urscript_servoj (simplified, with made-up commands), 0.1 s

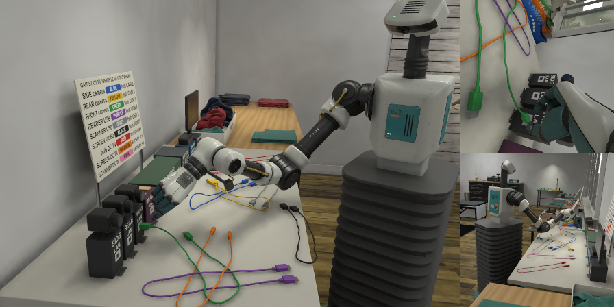R joints 34 26 85 12 -62 -41, 630 -475 884, 29 -60 -75, 91 42 1, 12, tips 15 28 125, 15 66 126, 7 43 69, -10 41 63, -21 39 57. Torso joints 284. Base. Camera 1241 208 1325, -77 -57 -28, -60 80 2
servoj([0.6002, 0.4471, 1.4814, 0.2082, -1.0887, -0.7237])
rq_move(223)
set_thumb([0.015, 0.028, 0.125])
set_index([0.015, 0.066, 0.126])
set_middle([0.007, 0.043, 0.069])
set_ring([-0.010, 0.041, 0.063])
set_little([-0.021, 0.039, 0.057])
set_torso([0.284])
set_base([0.000, 0.000, 0.0000])

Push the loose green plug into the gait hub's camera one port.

servoj([0.6098, 0.3130, 1.5074, -0.1379, -1.2074, -0.4841])
set_index([0.015, 0.067, 0.125])
set_middle([0.006, 0.043, 0.071])
set_ring([-0.010, 0.041, 0.064])
set_little([-0.021, 0.039, 0.059])
set_base([0.000, 0.000, -0.0005])
